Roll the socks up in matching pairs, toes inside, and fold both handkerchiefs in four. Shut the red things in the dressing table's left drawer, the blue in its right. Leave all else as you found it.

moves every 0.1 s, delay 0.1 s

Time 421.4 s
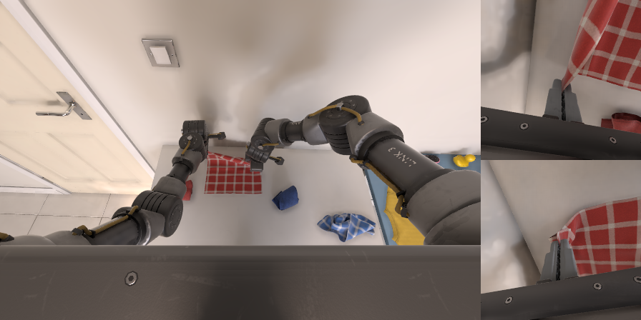C560 R521700362498595530495530405002e564591324 L467697373501598521495521402002e453632285 E500560

R503499491497500499500 L502490482
R503499490497500500500 L502492481502500500500
R503500491497500500500 L501494481503500500500
R502501492496500499500 L501496481503500500500
R502502491496500499500 L501498482503500500500
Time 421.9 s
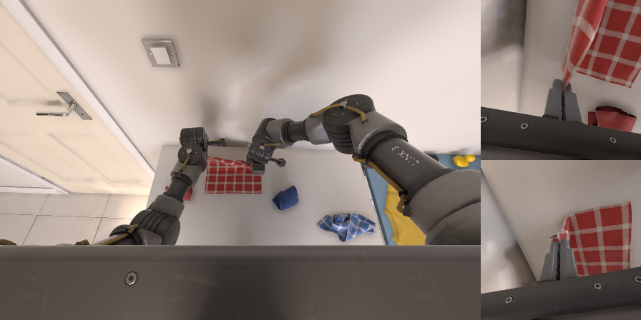C560 R522700358499597525495525403002e565590324 L468693363501596526495526404002e450638273 E500560

R502503491497501500500 L501500483504500499500
R502504492497501500500 L501503483506500499500
R502506492496500500500e497501499 L501506482506500500500
R501507493 L500508483506500500500
R501507494497500499500 L500510484507500500500
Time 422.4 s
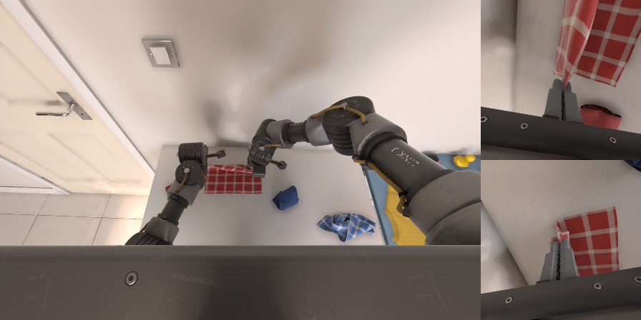C560 R523703354499598519494519402002e565592324 L468694354502594535495535406002e447642260 E500560

R501507493496500499500 L501512484507500500500
R501507494497500500500 L501512484507500500500
R501508494497500500500 L501512485507500500500e501503473
R502508495496500500500 L501512485507500500500
R501507495496500500500 L501513486507500500500
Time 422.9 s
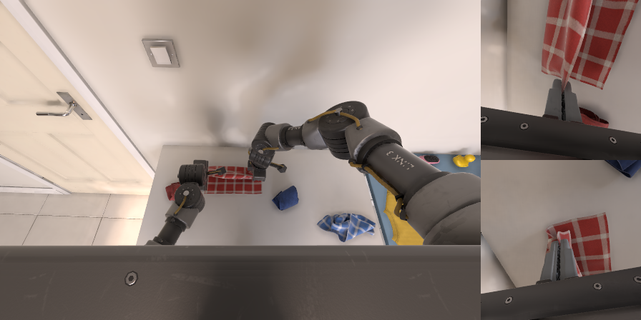C560 R523707350500599513494513401002e563595322 L469701346502589546496546412002e447644246 E500560

R501507496496500500500 L500514488508500501500
R500508496496500500500 L500515489508500501500
R501508496496500499500e496509493 L500515489508500501500
R501508496497500499500 L501515490507500501500
R501506497498500500500 L501512492505500501500
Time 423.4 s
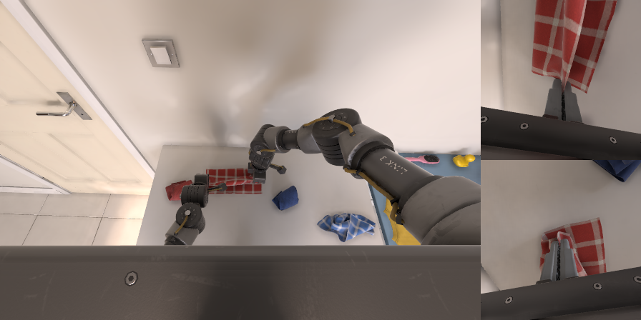C560 R524711348500600506494506400002e560599319 L469708340501581558495558419002e445644237 E500560

R500504498498500500500 L500508495504500500500
hold
R500501500 L500502499
hold
hold
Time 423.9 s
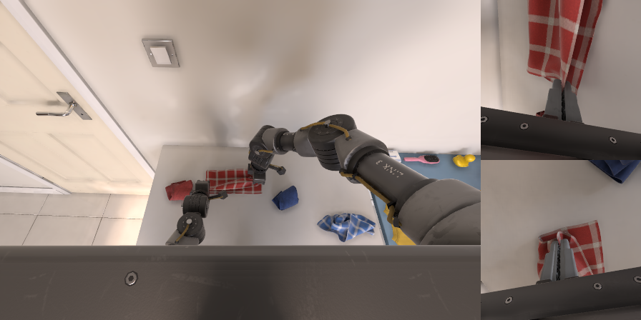C560 R524712347500600503494503400002e559600319 L469711338501578562495562422002e445644235 E500560

L500499500
hold
hold
R500496501 L500496501499500500500
R501493501502500500500 L500492504497500500500
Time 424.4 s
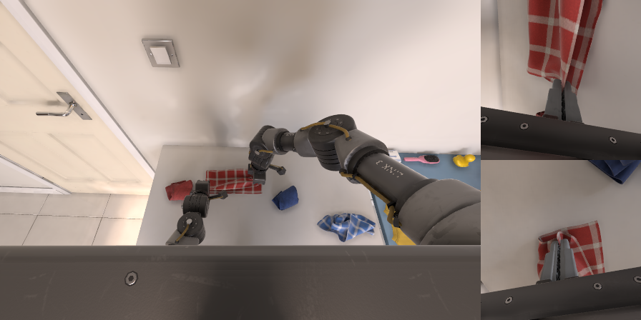C560 R524712347500600503494503400002e559599319 L469711338501579562495562422002e445644235 E500560

R501489502503499500500 L500487507496500500500
R501487503503499500500 L500483510495500500500
R501485504503500500500 L500482511494500499500
R500485505504500501500 L500482511494500499500
R500486505504500500500 L501483510494500500500e505499515
